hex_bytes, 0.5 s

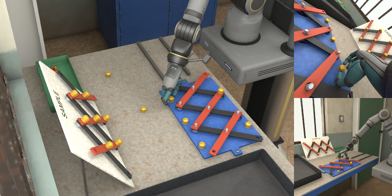R 86 821 919, 0 100 0, -52 0 -85, 16, tips 14 19 91, 14 60 91, 5 36 62. Base. Camera 830, 1 66 75, 100 -2 0

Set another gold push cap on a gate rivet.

8098047F7800800800EB880D8417FF801784804800800800800800800
